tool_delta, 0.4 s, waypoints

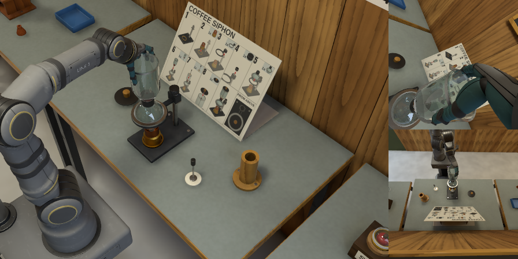R -147 859 955, 15 99 3, 36 -8 93, 80, tips 13 -6 104, 19 87 103, 2 86 105. Base. Camera 1178, 0 76 65, 100 0 0

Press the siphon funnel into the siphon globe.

R498501489500500500485t499506501i499486503m501492501 B499500500
